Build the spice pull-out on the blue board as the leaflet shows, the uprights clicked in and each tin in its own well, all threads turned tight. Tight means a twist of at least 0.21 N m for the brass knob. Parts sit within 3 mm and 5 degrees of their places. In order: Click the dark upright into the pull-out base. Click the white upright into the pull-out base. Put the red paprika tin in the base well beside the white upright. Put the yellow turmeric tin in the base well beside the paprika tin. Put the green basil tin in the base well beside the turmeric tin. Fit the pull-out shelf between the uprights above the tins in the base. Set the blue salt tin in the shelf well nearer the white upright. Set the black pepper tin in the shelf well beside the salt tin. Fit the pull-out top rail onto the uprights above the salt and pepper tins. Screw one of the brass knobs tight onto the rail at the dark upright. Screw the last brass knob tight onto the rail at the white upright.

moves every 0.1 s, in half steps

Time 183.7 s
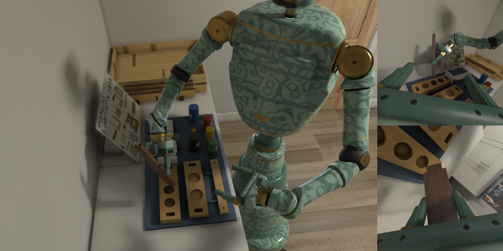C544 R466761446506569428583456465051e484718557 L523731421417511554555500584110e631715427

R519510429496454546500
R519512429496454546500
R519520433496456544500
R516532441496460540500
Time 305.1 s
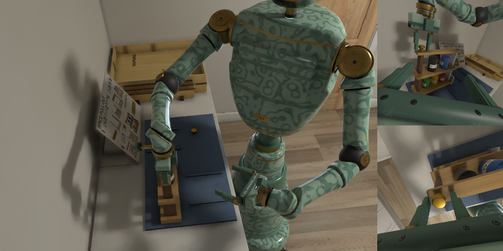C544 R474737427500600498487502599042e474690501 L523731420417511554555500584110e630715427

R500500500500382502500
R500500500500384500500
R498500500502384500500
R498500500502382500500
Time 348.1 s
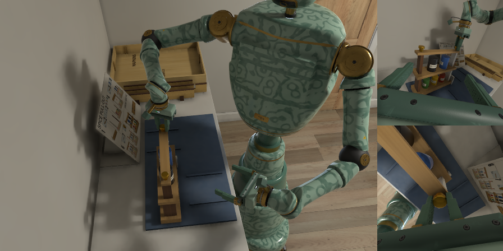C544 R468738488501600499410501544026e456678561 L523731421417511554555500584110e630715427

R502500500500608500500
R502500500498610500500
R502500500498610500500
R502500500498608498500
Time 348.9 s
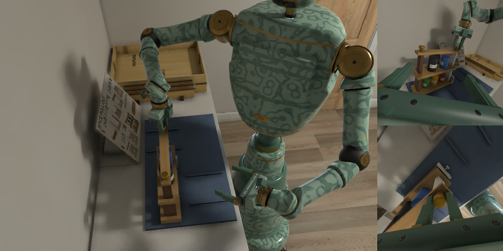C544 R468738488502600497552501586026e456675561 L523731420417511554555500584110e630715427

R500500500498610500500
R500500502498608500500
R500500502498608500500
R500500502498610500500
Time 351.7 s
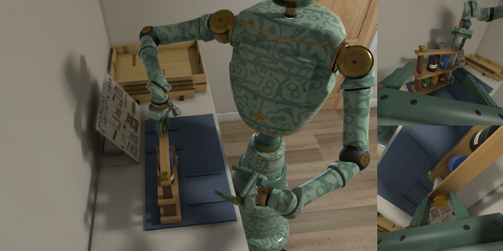C544 R467738488499600498456498410042e455673560 L523731421417511554555500584110e631715427

R500498500500408502500
R500498498500388502500
R500500500502386500500
R502500500502386500500
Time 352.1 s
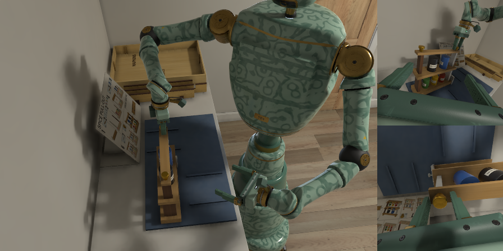C544 R467738488498600497520497402042e455673561 L523731421417511554555500584110e630715427

R502498498500384500500
R502498500500384500500
R502500500502386500500
R502500500502384502500
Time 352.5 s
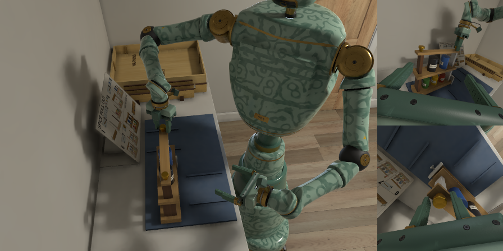C544 R468738487500600496593498463042e455674561 L523731421417511554555500584110e630715427

R502500500500384502500
R502500502500386500500
R502500502502386500500
R502498502502386500500
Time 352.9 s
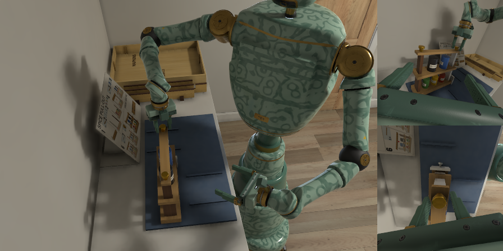C544 R468738488501600496588501547042e456675561 L523731421417511554555500584110e630715427

R502498502500386500500
R502500502500386500500
R500500502500386502500
R500500502500384502500
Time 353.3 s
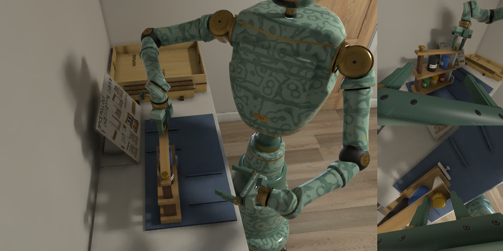C544 R468738488502600497521502598042e456676561 L523731421417511554555500584110e630715427

R500498502500384500500
R500498502502386500500
R500500502502386500500
R500500502500386500500
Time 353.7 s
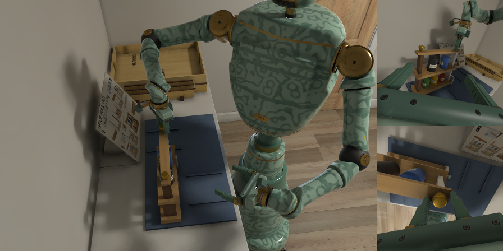C544 R468738488502600499438502579042e456677561 L523731421417511554555500584110e630715427

R498500502500386500500
R498500500500384502500
R500498500500392500460
R500498500500434500460
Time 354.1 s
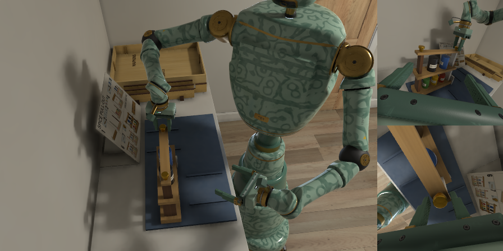C544 R467738488500600499400500505042e457678561 L523731421417511554555500584110e630715427

R500500500500486500460
R502500500500546500490
R502500500500592500490
R502500500498614500490
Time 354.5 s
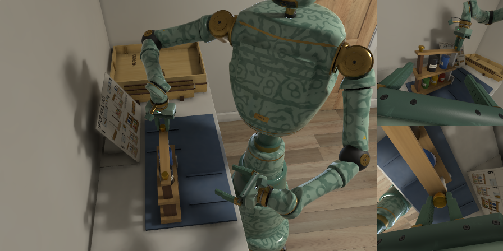C544 R467738488501600499402501520026e456678561 L523731421417511554555500584110e630715427

R502500500498618500500
R502500500498616500500
R502500500498616500500
R502500500498616498500
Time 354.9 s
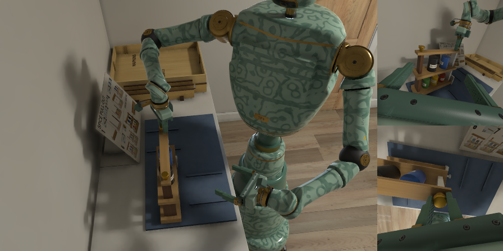C544 R468738488501600498463502593026e456677561 L523731420417511554555500584110e631715427

R502500500498618498500
R500500500498618500500
R500500500498616500500
R500500500498616500500
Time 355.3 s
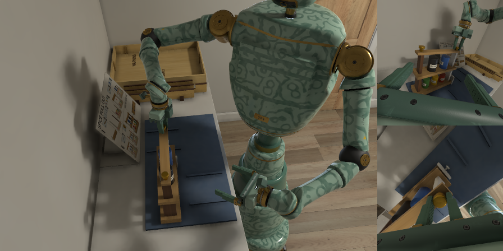C544 R468738488502600498539501592026e456676561 L523731420417511554555500584110e631715427

R500500500498616500500
R500500502498616500500
R500500502498618502500
R500500502498618502500
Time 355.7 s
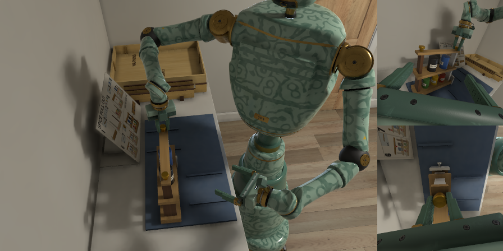C544 R468738487501600496599499517026e456675561 L523731420417511554555500584110e630715427

R500500502498616500500
R500500502498616500500
R500500504500616500500
R500500504500618500500
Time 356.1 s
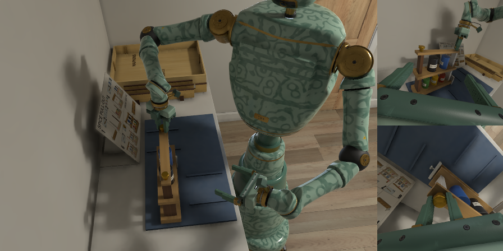C544 R467738487500600496583498444026e455674561 L523731420417511554555500584110e630715427

R502500502500612500500
R500500500500572500500
hold
hold
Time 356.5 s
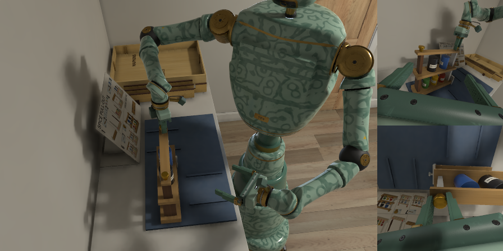C544 R467738488499600497534498406026e455674560 L523731421417511554555500584110e630715427

hold
R500500500498502500519
hold
hold
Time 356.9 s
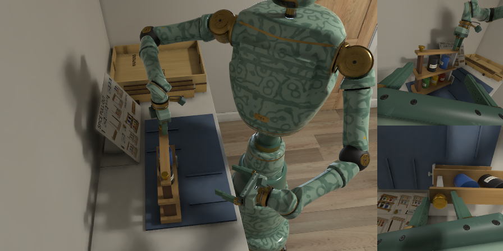C544 R467738488499600497533497406045e455674561 L523731421417511554555500584110e630715427

R500500500500502500500
hold
hold
R500478500
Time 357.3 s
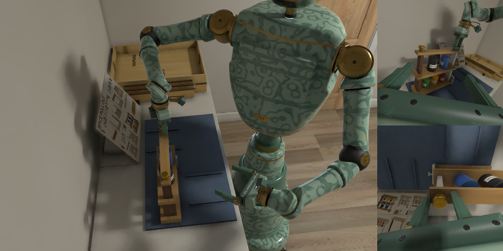C544 R467738488499600497533497406045e455674561 L523731421417511554555500584110e630715427

R504456502
R526442503
R550440504
R576456507
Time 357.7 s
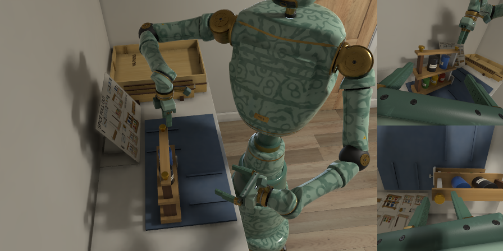C544 R472727488499600497533497406045e454670561 L523731421417511554555500584110e630715427

R594472510
R598480510
R592484508
R574488505
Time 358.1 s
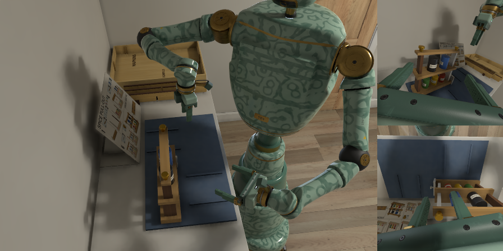C544 R494722491499600497533498406045e453671553 L523731421417511554555500584110e630715427

R550492502
R526496501
hold
hold
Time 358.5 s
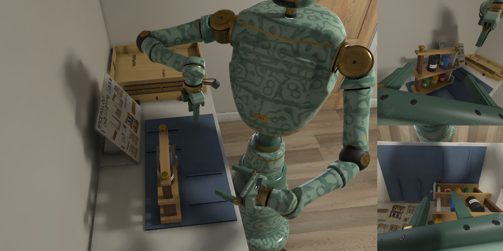C544 R499721491499600498533498406045e453672548 L523731421417511554555500584110e630715427

R500500500500500498500
hold
hold
hold
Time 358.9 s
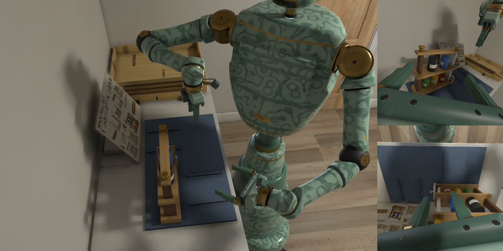C544 R499721491500600498533498406045e453672548 L523731421417511554555500584110e630715427

hold
hold
hold
hold
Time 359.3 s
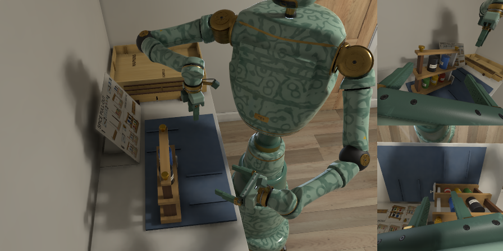C544 R499721491500600498533498406045e453672548 L523731421417511554555500584110e630715427

hold
hold
hold
hold
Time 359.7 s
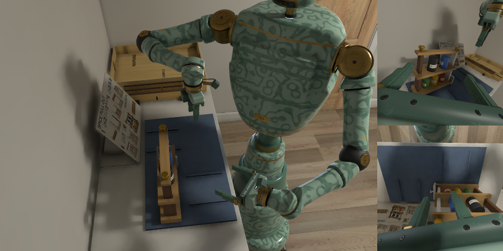C544 R499721491500600498533498406045e453672548 L523731421417511554555500584110e630715427

done
